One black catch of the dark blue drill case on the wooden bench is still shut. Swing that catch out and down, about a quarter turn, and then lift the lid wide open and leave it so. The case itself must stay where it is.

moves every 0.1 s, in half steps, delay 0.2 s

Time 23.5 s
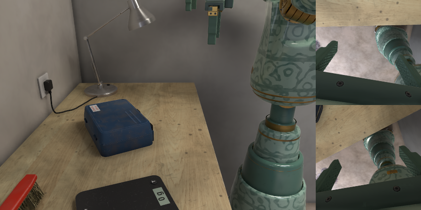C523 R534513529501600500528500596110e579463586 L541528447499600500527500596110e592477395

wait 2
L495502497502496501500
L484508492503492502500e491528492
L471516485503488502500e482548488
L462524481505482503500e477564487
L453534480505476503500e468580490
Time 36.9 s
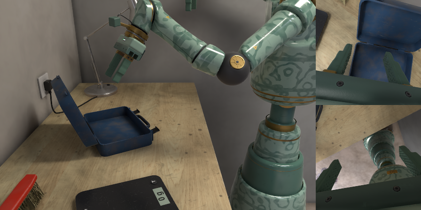C523 R534513529501600500528500596110e579462586 L466554443448581474456501590060e553545432

hold
hold
hold
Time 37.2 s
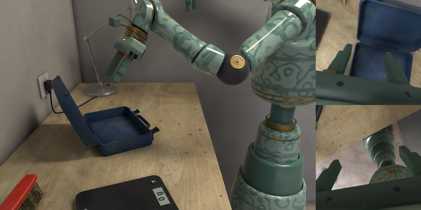C523 R534513529501600500528500596110e579462586 L466554443448581474456501590060e553545432

done
